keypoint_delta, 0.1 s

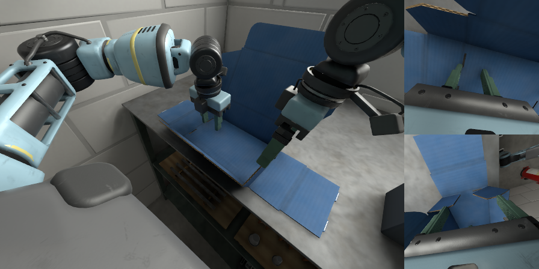R 157 244 219, -17 98 3, -69 -10 -72, 110. L 30 326 391, 10 99 11, 72 0 -69, 44. Base. Head 37 44. Camera 342, 0 70 72, 100 0 0

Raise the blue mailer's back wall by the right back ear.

R493511495495502493501498500 L500517501500500496493500501 B500500500
